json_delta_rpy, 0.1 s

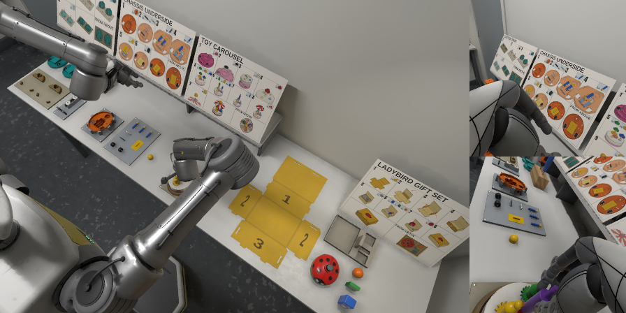R 524 -1 927, -1 1 -100, 55 83 0, 11, tips 16 37 135, 26 66 136, 7 64 135, -11 44 69. L 602 201 1263, 55 -27 -79, -44 -90 0, 15, tips 15 -29 134, 16 -73 135, 7 -47 80, -11 -43 71. Base. Camera 201 -449 2015, 41 24 -88, 57 -82 4

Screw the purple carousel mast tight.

{"right": {"position": {"x": -0.4, "y": 0.4, "z": -0.6}, "grip": 0.00, "middle": {"middle_x": 0.1, "middle_y": -0.9, "middle_z": -0.3}, "ring": {"ring_x": 0.0, "ring_y": 0.1, "ring_z": -1.8}}}
